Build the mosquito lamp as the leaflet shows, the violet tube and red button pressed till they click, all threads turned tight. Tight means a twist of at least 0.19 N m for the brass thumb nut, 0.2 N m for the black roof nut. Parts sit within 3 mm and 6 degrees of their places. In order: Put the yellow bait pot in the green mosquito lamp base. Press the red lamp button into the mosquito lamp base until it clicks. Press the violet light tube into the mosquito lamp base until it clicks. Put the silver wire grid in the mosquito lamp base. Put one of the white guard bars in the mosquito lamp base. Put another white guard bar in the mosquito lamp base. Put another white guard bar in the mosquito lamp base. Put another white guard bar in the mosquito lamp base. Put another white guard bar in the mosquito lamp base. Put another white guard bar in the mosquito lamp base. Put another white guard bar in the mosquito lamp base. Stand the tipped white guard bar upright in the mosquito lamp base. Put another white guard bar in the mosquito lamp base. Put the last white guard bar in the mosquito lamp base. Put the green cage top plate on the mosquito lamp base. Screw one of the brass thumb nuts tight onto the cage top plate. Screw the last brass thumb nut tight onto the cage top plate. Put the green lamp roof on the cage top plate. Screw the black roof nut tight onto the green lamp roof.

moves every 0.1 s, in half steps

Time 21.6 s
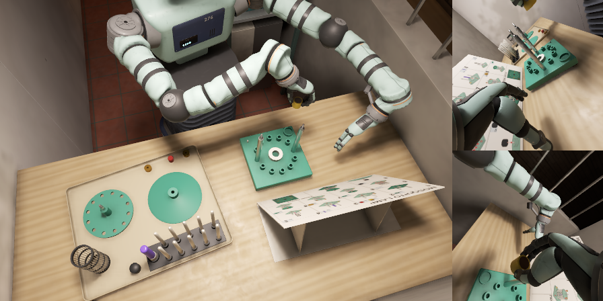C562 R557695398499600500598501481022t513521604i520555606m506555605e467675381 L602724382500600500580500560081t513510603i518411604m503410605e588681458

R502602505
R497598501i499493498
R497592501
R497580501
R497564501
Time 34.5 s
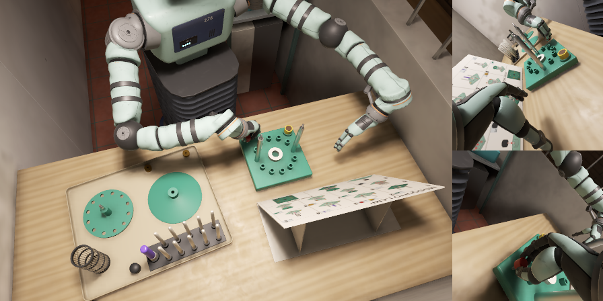C562 R520732389500600501587500549013t513525604i520552605m505549606e429699373 L602724382500600500580500560081t513510603i518411604m503410605e588681458

R497520501
R497516501
hold
hold
hold
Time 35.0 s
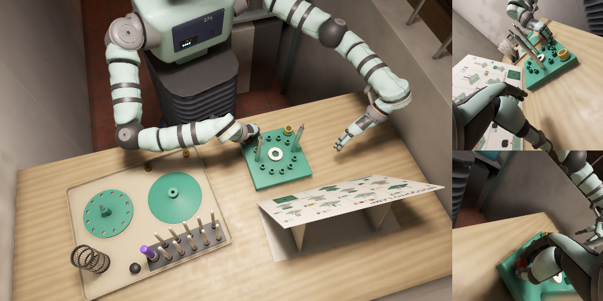C562 R520736388500600501587500549013t513525604i520552605m505549606e429702374 L602724382500600500580500560081t513510603i518411604m503410605e588681458

R499502502t501515496i499493498m500493497
R499506502t503526489i498487495m499488493
R497508501t504534483i497483493m498484491
R497512501t505536480i497483492m498483490
R497514503m498483491
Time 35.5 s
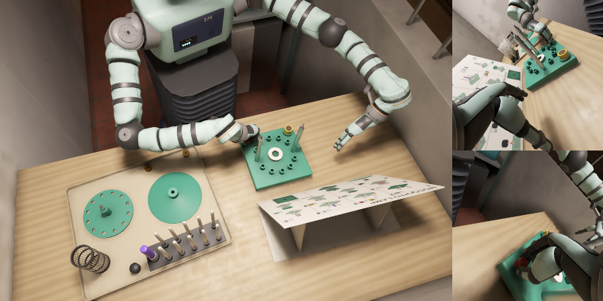C562 R521737388500600500587499549010t512527604i519550604m507548605e429703375 L602724382500600500580500560081t513510603i518411604m503410605e588681458

R496516505499500502500i498484493
R499520504
R499522502
hold
R499518502
R499512502
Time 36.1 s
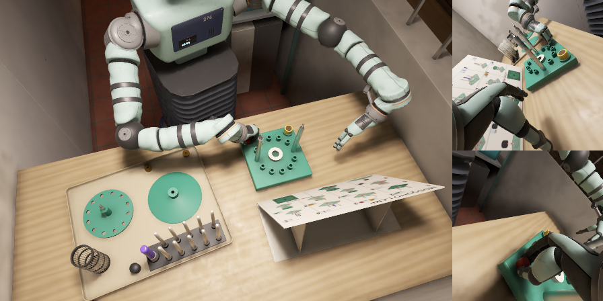C562 R520738389500600500587500549010t511527603i517551604m504547604e429703375 L601724382500600500580500560081t513510603i518411604m503410605e588681458

R499504502
R499498502
R499492502
hold
R499494504
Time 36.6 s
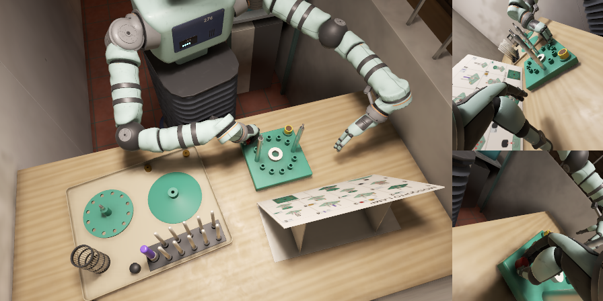C562 R520737388500600500587500549010t511527603i517551604m504547605e429702374 L602724382500600500580500560081t513510603i518411604m503410605e588681458

hold
hold
Lt504498501i500498499
Rt506535481m500484489 Lt528480501i501489495m500493499
Lt548454491i502481490m500483496
Lt544432474i504472480m500468486
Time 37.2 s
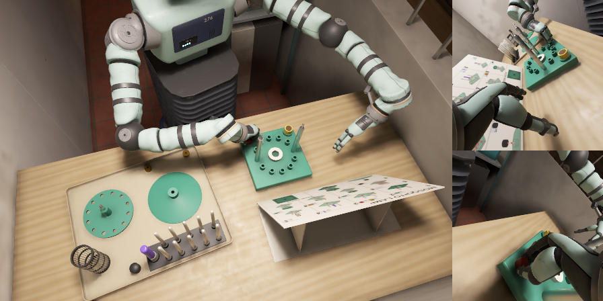C562 R520737388500600500587500549010t512527603i517551604m505547605e429702374 L602724382500600500580500560078t541493604i519402600m503403604e588681458

Lt513425461i504480484m500470483
Lt487443467i503488488m500484490
Lm500492493
Lt489491496i500499499m500498498
Lt497502505i501502502m500520513
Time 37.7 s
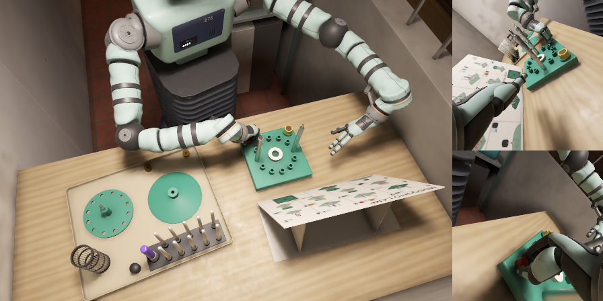C562 R521737388500600500587500549010t512527603i517551604m505547605e429702374 L602724382500600500580500560024t550415564i522383586m503373588e588681458

Lt493509511i502511509m501568514
Lt487513513i502516512m501589480
Lt480515510i501519511m501566450
Li500512506
Lt491507502i500505502
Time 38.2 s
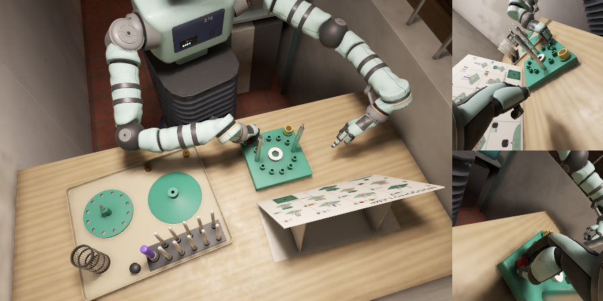C562 R521737388500600500587500549010t512527603i517551604m505547605e429702374 L602724382500600500580500560000t531431579i524407603m504467560e588681458

Lt497502500i501500499m500499494
Lt499502500i501498498
R497496503 Lm500500499
Li500497498
Li500497498
